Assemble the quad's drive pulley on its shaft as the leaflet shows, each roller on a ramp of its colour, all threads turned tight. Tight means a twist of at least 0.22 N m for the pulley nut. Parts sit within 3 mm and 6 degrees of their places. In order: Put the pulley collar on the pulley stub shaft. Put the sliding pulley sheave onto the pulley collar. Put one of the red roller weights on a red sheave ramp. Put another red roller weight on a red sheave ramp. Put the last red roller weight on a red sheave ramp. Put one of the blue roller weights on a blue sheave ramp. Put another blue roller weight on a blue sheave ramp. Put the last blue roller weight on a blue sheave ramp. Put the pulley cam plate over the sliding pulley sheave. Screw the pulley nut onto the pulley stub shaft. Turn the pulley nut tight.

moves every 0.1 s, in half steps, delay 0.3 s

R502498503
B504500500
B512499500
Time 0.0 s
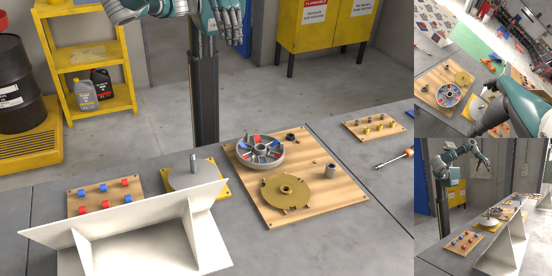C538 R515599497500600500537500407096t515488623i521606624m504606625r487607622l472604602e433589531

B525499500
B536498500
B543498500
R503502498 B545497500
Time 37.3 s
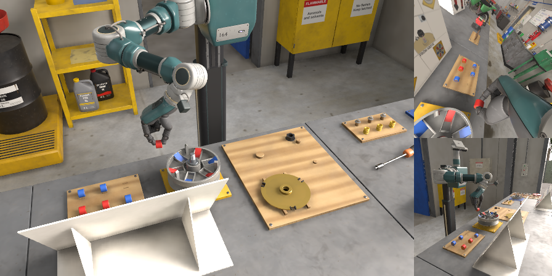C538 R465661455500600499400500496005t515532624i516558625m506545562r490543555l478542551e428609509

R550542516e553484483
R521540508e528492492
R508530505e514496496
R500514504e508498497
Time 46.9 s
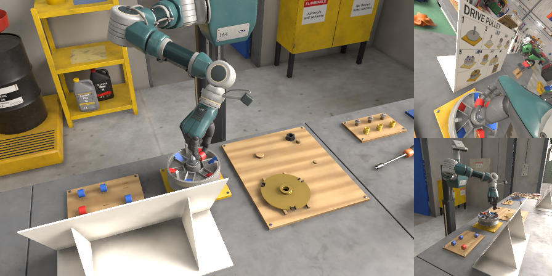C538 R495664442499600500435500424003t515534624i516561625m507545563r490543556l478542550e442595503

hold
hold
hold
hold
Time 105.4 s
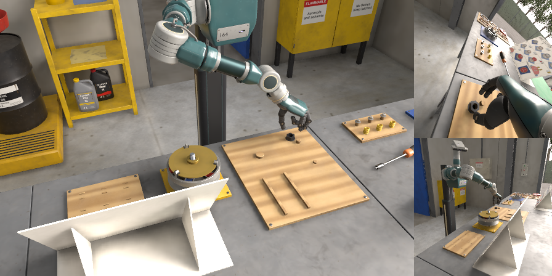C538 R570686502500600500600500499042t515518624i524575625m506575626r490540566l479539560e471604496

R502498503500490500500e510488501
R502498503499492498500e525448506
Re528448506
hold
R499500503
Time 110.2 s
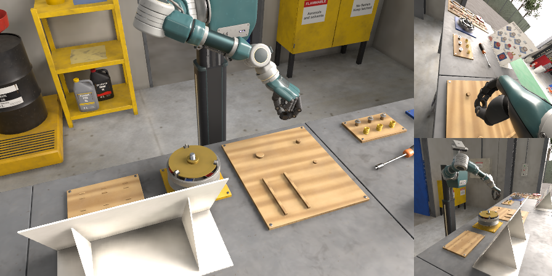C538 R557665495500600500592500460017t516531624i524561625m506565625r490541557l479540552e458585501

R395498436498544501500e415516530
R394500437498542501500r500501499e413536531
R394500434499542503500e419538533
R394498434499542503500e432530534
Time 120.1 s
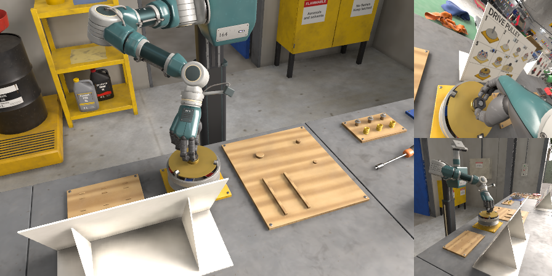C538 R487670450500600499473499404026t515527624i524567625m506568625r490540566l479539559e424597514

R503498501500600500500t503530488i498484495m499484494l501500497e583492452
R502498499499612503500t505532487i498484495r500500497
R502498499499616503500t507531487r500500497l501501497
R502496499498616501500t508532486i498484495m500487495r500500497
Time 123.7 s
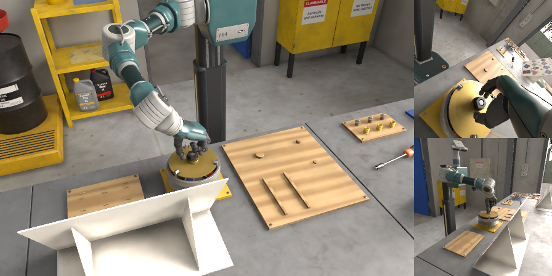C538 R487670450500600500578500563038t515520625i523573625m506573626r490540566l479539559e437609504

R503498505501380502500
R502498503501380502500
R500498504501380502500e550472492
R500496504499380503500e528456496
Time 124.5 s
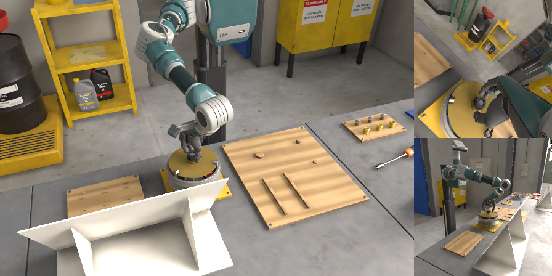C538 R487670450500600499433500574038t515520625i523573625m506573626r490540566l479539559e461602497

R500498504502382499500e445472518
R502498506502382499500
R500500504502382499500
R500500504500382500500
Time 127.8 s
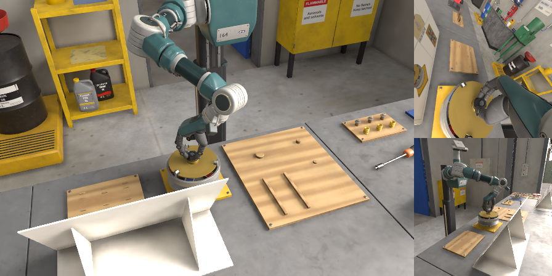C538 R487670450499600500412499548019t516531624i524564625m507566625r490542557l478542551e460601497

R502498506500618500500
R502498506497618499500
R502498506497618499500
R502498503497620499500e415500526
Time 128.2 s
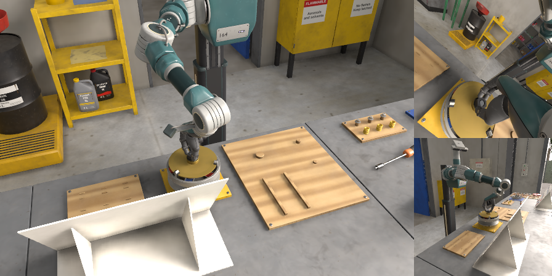C538 R487670450499600500476499597019t516531624i524564625m507566625r490542556l478542551e460607497

R502498503500620500500
R502498503500606500500t500517494i498492498m499491497
R503498501499584498500t500499500i500499500m500499500
R503498501497554499500i500501500m500501500
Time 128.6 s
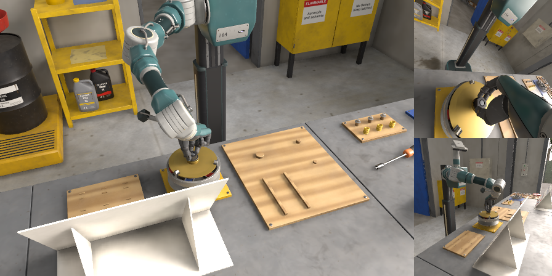C538 R486670450499600500546501589019t516531624i524564625m507566625r490542556l478542551e448608499

R503498501497526499500t500499500i500501500m501502500
Rt499499500i499502500m500502500
Rt499499500i499502500m500503500
Rt499492499i499507499m500506500r500500503l500499501
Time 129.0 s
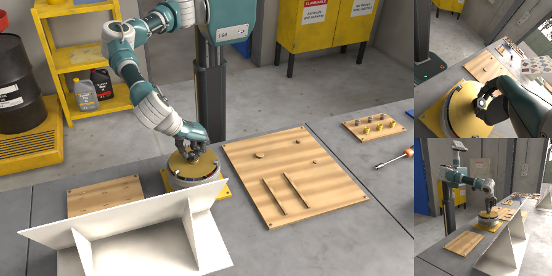C538 R487670450500600500589500545023t517528624i525566625m506567625r490542556l478542551e432607507

Rt498492499i500508499m500505500r500499504l500498505
Rt499494500i500506500m500502500r500497505l500499504
Rt499498501i500501501r500499505l500499503
Rt500501501i500498501r500499504l500500502
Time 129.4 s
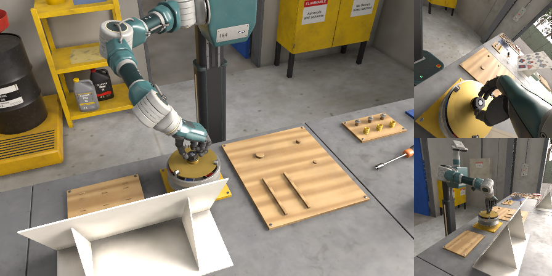C538 R487670450500600500590500544029t516525624i524569625m507571625r490542557l478541551e432607507

Rr500501503
Rt500501500r500500502l501500502
R500498504500496500500r500500502
R500498504500478500500l501500502
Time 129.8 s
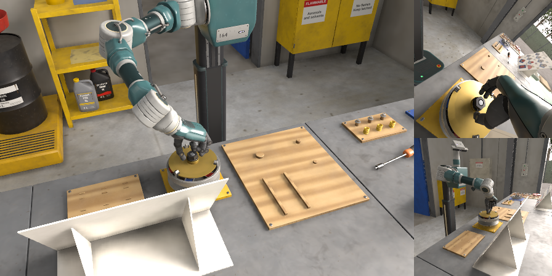C538 R487670450500600500590500544038t515520625i524574626m507573625r490540564l478540556e431607507

R500498504500454500500
R501500502501422502500
R503498501501398502500l500499501
R507498503501384502500
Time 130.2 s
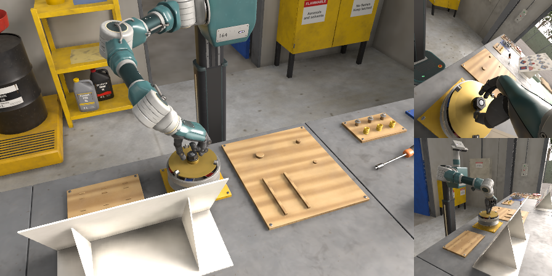C538 R486670450500600500585500553037t515521625i524573626m507573625r490540566l479540558e435607505

R505496504500382500500
R502498506501382502500
R500498504501382502500
R500498504501382502500
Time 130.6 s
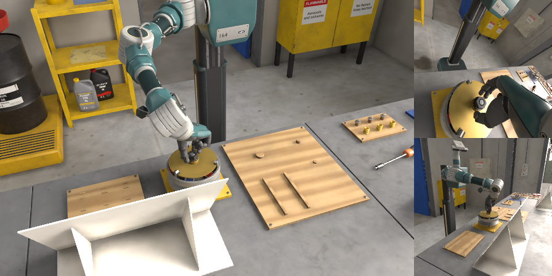C538 R487670450500600500541500591037t515521625i524573626m507573625r490540566l479539559e450608499

R502496503501382502500e516470499
R502498503499382503500
R502498503498382501500
R501498502500382500500
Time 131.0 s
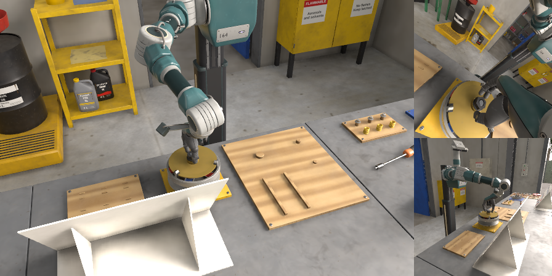C538 R487670450500600500452500588037t515521625i524573626m507573625r490540566l479539560e461605497

R499498503503384501500
R502498503501384502500e449466521
R500500504500384500500
R500498504500384500500
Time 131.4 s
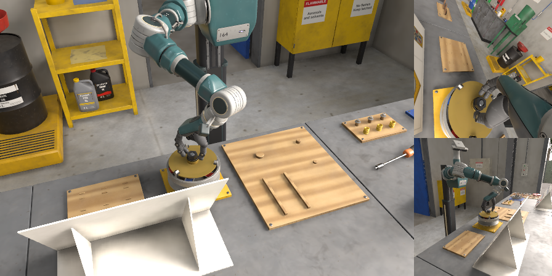C538 R487670450500600500403500524037t515521625i524573626m507573625r490540566l479539560e454598499

R499500506502384499500e410502538
R500500504502382499500e401518546
R500498504500386500500t500503500i500497500m500498501
R500498504500406500500t500506500i500494500m500496501
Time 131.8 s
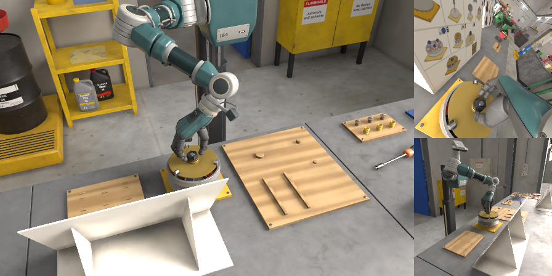C538 R487670450499600500416499446037t515521625i524573626m507573625r490540566l479539560e439594505

R502498503499432498500m500495500
R501498502499462498500t500505500i500494500m500494500
Rt500505500i500494500m500494500
Rt500505500i500499500m500499500
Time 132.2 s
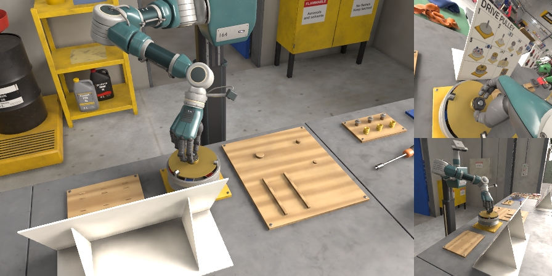C538 R487670450499600500467500406032t515523625i524570626m507571626r490540566l479539560e426597512

R502500503t500506498i499495498m500496498
Rt502520493i498489496m499490495r500500498l500501498
R502500503500504500500t503531487i497482494m499483493r500500497l501500497
R502498503500524500500t504534485i497480493m499482492l501501497
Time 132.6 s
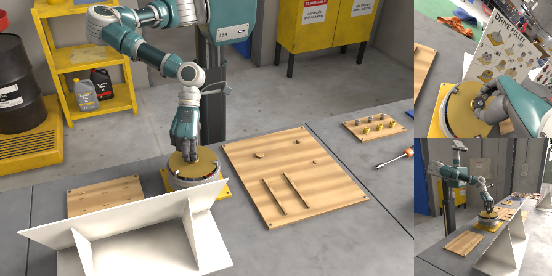C538 R487670450499600499484499401024t515528625i524567626m507567626r490540566l479539560e422598515

R501498502500548500500r500500497l501501497
R501498502500578500500r500500497
R501498502500602500500t506534485l500500498e584488449
R501498502499616503500i497482494r500500497l500500498
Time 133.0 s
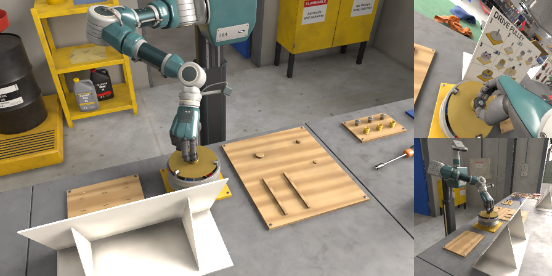C538 R487670450500600500478499402021t514530624i524565625m507566625r490540563l479539557e423598514

R503498501499618503500
R503498501498618501500r500501497l500501498
R501498502500618500500
R501498502500618500500e569524475
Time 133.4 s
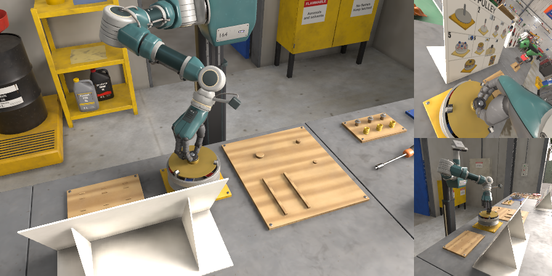C538 R487670450499600500417499444021t513530624i524565625m507566625r490540560l479540554e442596503

R501498502500618500500t507534485r500501499l500501499e568512480
R501498502498618501500
R501496502497618499500
R499496503497616499500t507533485i498481493r499501499l500500499
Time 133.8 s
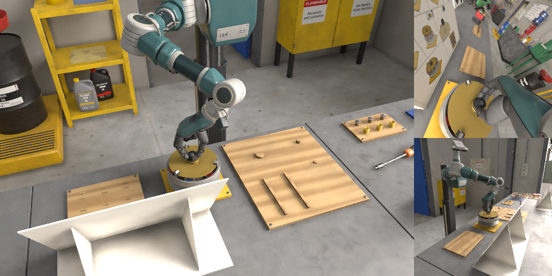C538 R487670450499600500401499512020t513530624i523565625m507566625r490541558l479541552e453600499

R499498503499616498500
R499498503499618498500
R497498502497618499500
R497498502497618499500
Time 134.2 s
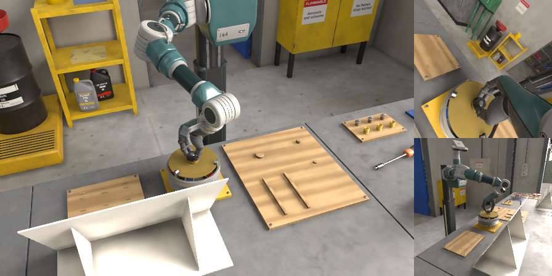C538 R487670450499600500441500580020t514530624i524565626m507566625r490542557l478542551e461605497

R498498504497618499500
R498498504497618499500t509533485r500501499
R498498504497614499500t507526490i496486495m499487495
R498498504499596498500t502509498i499495499m500495499r500501500
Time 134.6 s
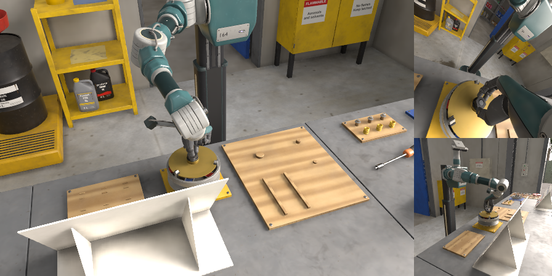C538 R487670450499600500528500596020t513530624i526564625m507565625r490542556l478542551e451610499

R498498504499572498500t499500500i500501500m500501500r500499500
R498498504497540499500t500499500i501501500m501502500
R499498503t501498500i500502500m500502500
Rt501498500i500502500m500502500
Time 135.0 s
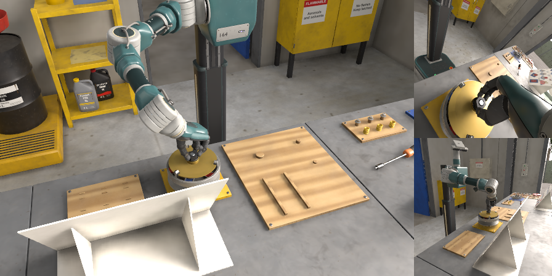C538 R487670450499600500581500559020t513530624i525565626m506565625r490543556l478542551e436610505

Rt501494500i500505500m500505500r500500502l500499501
R500498504500500500500t502493500i499506500m500507500r500499504l500499503
R500498504m500504500r500499507
Ri498502500m500501500r500499506l501499506
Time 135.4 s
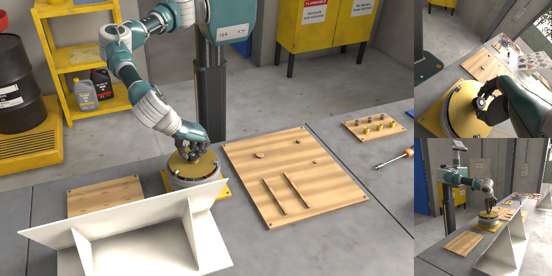C538 R486670450500600500590500544025t513527624i526567626m506569625r490542556l478542551e431609508

Rm500499500l501500504
Rr500499503l500500503
Rr500500502l500500502
Rr500500502
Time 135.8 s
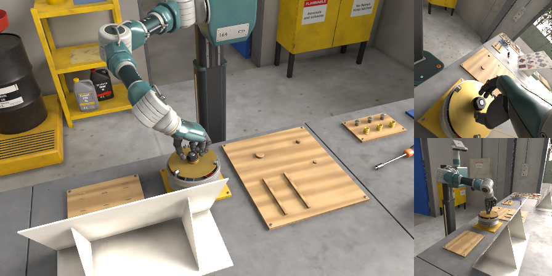C538 R486670450500600500590500543038t514521624i524573626m507574625r490541562l478540554e431609508

R502498503500488500500e519496488
R502498503500466500500
R503498501498436501500l501499501
R504500502500408500500
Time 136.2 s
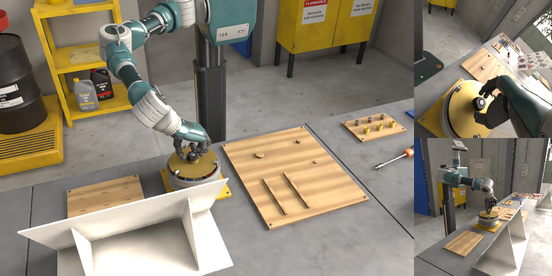C538 R486670450500600500589500546038t515521624i524573626m507573625r490540566l478540558e431609507

R504500502501390502500
R505498504501382502500
R503498505501380502500
R502498506501382502500e571486486
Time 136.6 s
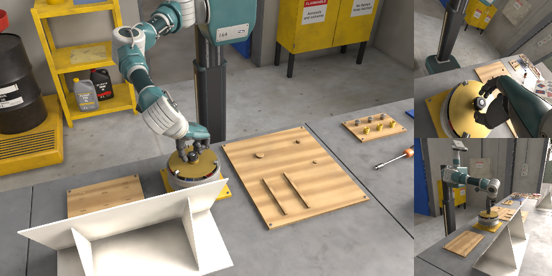C538 R487670450500600500558500581038t515521624i524573626m507573625r490540566l479539559e441609502

R500498504501382502500e555472489
R499496503501382502500
R501498502501382502500
R502498503501382502500e490462506
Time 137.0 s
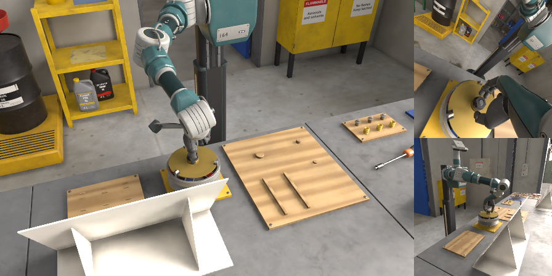C538 R487670450500600500471500596038t515521624i524573626m507573625r490540566l479539559e461607497

R502498503500382500500
R502498503500382500500
R500500504500384500500
R500500504500384500500
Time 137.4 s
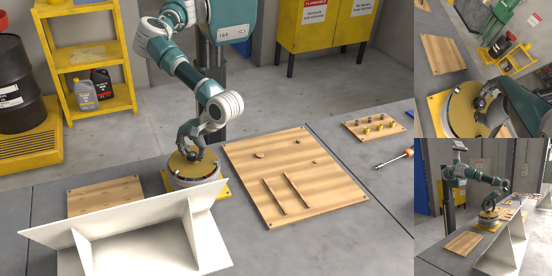C538 R487670450500600500415500552038t515521624i524573626m507573625r490540566l479539559e460601497

R500498504500384500500
R500498504500384500500
R500498504500384500500e408508542
R502500506502384499500e399526550
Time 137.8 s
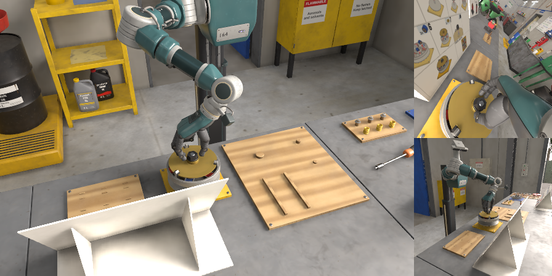C538 R487670450500600500404500473038t515521624i524573626m507573625r490540566l479539559e450595501

R500500504502384499500e397538558
R499498503500382500500
R499498503499394498500t500504501i500494500m500495500
R501496502499418498500
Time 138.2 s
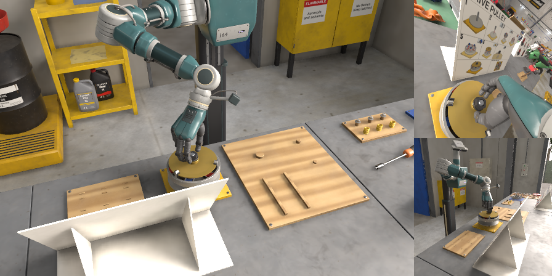C538 R487670450499600501453500411038t515521624i524573626m507573625r490540566l479539559e432595509

R501498502499448498500t500505500i500494500m500495500
R501498502499476498500t500506500i500496500m500499500
Rt500506500i500499500
Rt500505500
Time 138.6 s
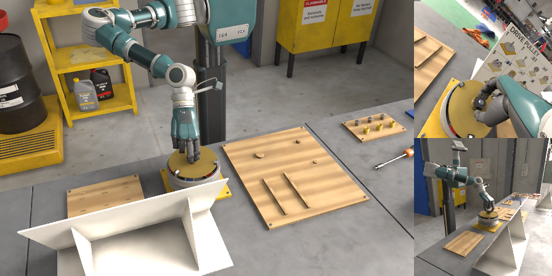C538 R487670450498600500518500402030t515524625i524568626m507569626r490540566l479539559e417601519

Rt500501499i500497499m500499499
Rt501510497i499491498m500494498r500500499l500500499
R501500502502512499500t502520493i498486496m499489496r500500497l500500497
R501498502500534500500t503526490i498483495m499487495
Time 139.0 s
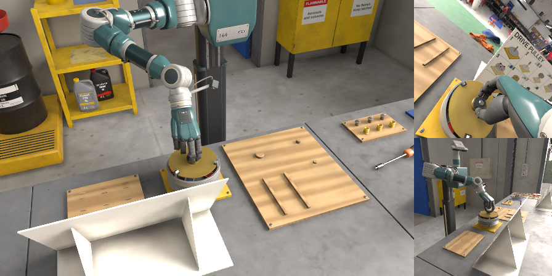C538 R487670450499600499524499403025t515529625i524568626m507569626r490540566l479539559e415601521

R501498502500564500500t503526490r500500497
R501498502500592500500t503526490r500500497l501501498e555484453
R500498500498610501500t503527490i497485495m500487496l501501498
R500498500499618503500t503527489m500487495r500500497l501501498
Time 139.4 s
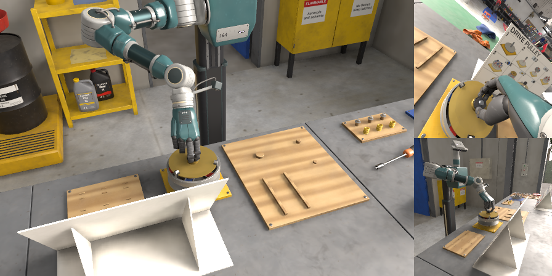C538 R487670450500600500510500400021t515530624i524566626m506567625r490540563l479539557e416601520

R498498501499618503500t504531487i496484494m500486494r500500497l500500498e594494443
R498498501501618502500t504534484i496482493m499484493l500500498
R498498501498618501500t504534485m499485494r500501497l500500498
R499498503498618501500l500501498e588512463
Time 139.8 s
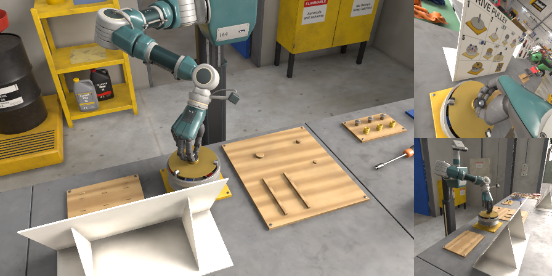C538 R487670450500600500439500421020t515530624i525564625m506566625r490540560l479540554e430598509

R499498503498618501500
R500498504500618500500e575510476
R500498504500618500500r499501499l500501499e566506484
R500496504500616500500
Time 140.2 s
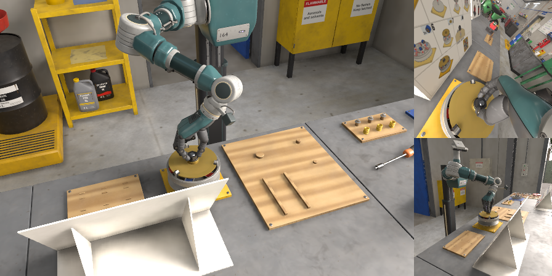C538 R487671450500600499400500491019t515531624i524564625m505566625r490541557l479541552e447600501

R500496504498616501500e540528489
R500498504498616501500t503533485r500502499
R502498506498616501500
R502498506499616498500
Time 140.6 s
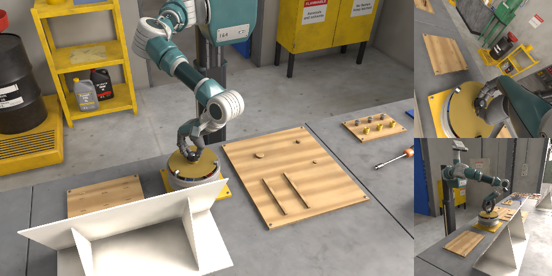C538 R487671450500600500426500567019t516531624i524564625m505566625r490542556l478542551e460602497

R502498506499618498500
R500498504497618499500
R502498503498618501500e417498526
R502498503498616501500
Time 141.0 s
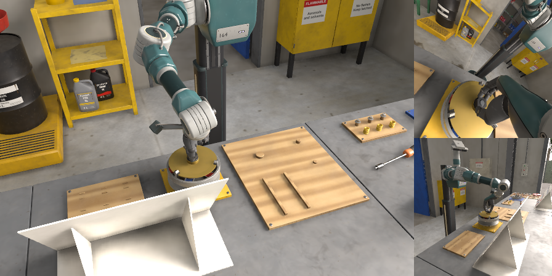C538 R486671450499600500498500600019t516531624i524564625m505566625r490543555l478542551e460607497

R502498503499604498500t500517494i499491497m500492497
R501498502499584498500t499500500i500499500m500500501
R503498501499556498500t500499500i500501500m500501500
R503498501t500499500i499502500m500502500
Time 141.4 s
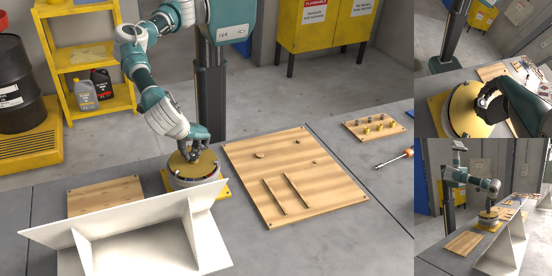C538 R486671450499600500571501571019t516531624i524564625m505566625r490543555l478542551e443607501

Rt500499500i499502500
Rt500499500i499502500m500503500
R499498503500500500500t499492499i500506499m500507500r500498504l500499503
Rt499491499i500507499m501505500
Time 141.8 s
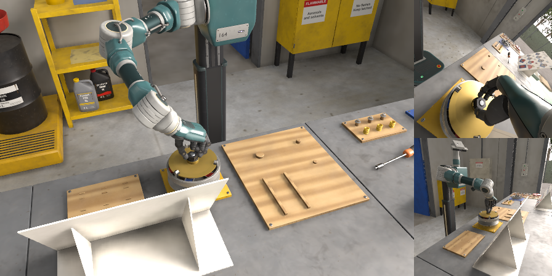C538 R487671450500600500590500544025t516528624i524567626m505568625r490543555l478542551e432607507

Rt499493500i500504500m501502500r500498507l501498506
Rt500498500r500500504l500499503
Rt500501500r500500504l501498503
Rt500502500r500500502l501499503
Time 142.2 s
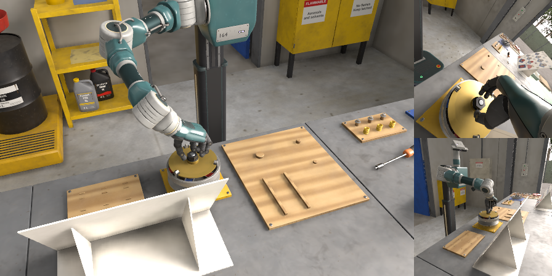C538 R487670450500600500590500544039t515519624i524574625m506574625r490541560l478540554e431607507

Rr500500502
R502500503498496501500r500500502
R502500503498478501500l500500501
R500498504500452500500r500499501
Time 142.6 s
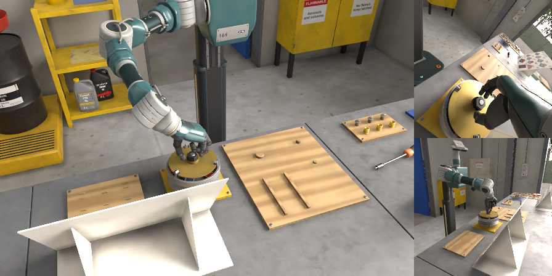C538 R487670450500600500590500544038t515520624i524573626m506573625r490541564l479539558e431607507

R502498503501420502500r500499501
R504498502501398502500
R505500504501386502500
R503498505501382502500
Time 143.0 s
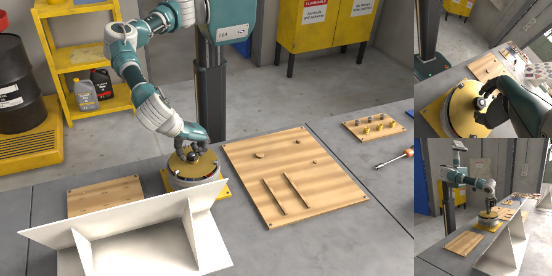C538 R486670450500600500578500562037t515521624i524573626m506573625r490541566l479539559e435607505

R502498506501380502500
R502496503501382502500
R502498503501382502500
R502498503501382502500
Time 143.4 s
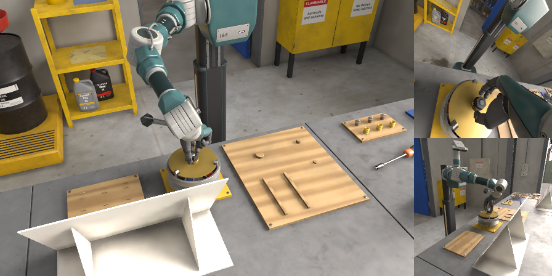C538 R487671450500600499501501600037t515521624i524573626m506573625r490540566l479539559e457608497

R502498503501382502500e498466504
R501498502501382502500
R499498503501382502500
R500498504500384500500
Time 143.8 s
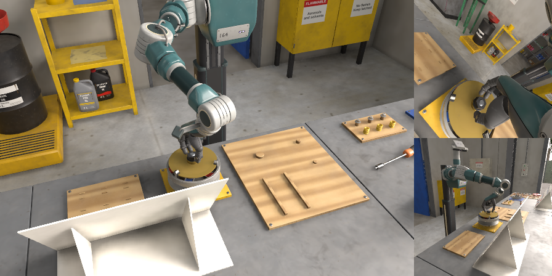C538 R487671450500600500435500576037t515521624i524573626m506573625r490540566l479539559e461605497

R500498504500384500500
R500498504500384500500
R500500504501384502500e423482532
R502500506502384499500
